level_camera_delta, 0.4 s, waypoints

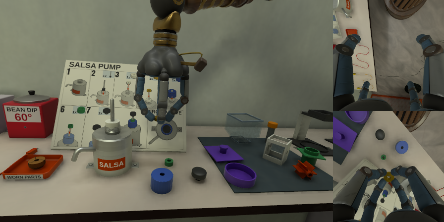R -6 144 452, 0 100 0, -100 0 -6, 26, tips 0 -21 179, 23 0 178, 1 25 179, -23 1 179. L -344 -23 79, -1 100 8, 79 6 -61, 195, tips 0 110 179, 110 0 179, 0 -110 179, -110 0 179. Base. Camera 1062, 2 28 96, 100 -7 0

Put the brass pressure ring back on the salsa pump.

R457464494500466500485t500513493i483502491m498481490r518498490 L500500500500500500500 B500499500
